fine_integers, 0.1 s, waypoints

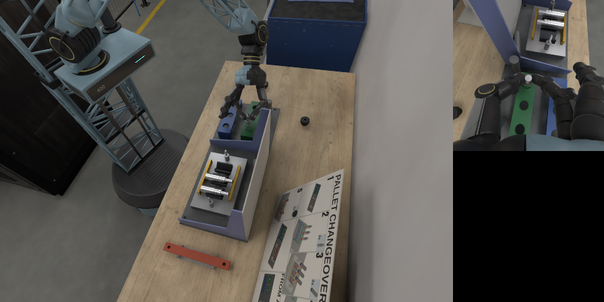R 681 203 129, 31 -62 -72, -89 -46 1, 8, tips 0 -18 175, 30 94 176, 0 14 177, -30 95 176. Camera 1067 -304 849, -41 38 -83, 79 61 -11
68074,20272,12939,22273,-13396,8821,813,0,-1765,17472,3034,9448,17619,0,1379,17708,-3034,9475,17605

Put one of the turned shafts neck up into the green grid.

68067,20236,10445,22275,-13393,8812,0,0,357,16468,3034,9436,17623,0,-1892,15898,-3034,9443,17619
